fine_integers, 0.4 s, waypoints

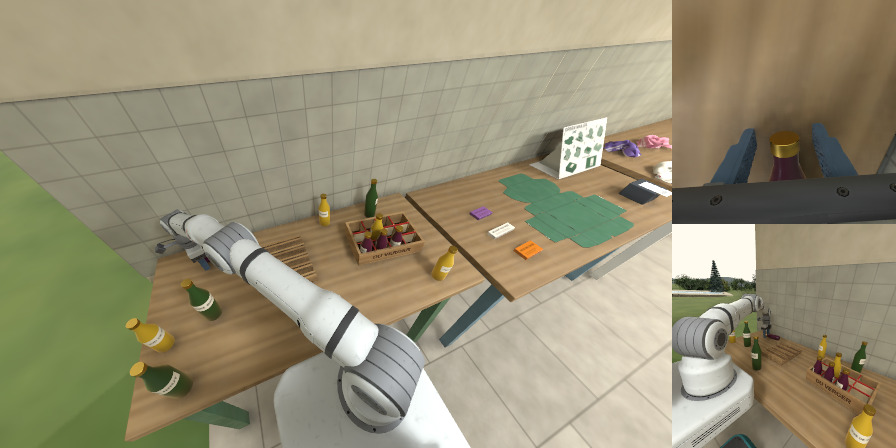R 692 406 20, 0 0 -100, 96 28 0, 54. Base. Camera -1 119 769, 65 -27 -71, -39 -92 0
69211,40623,2042,-18867,-25066,-1,5394,0,0,0

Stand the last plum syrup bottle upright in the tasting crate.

69225,40583,1784,-18981,-24989,-31,1394,30,1,-9
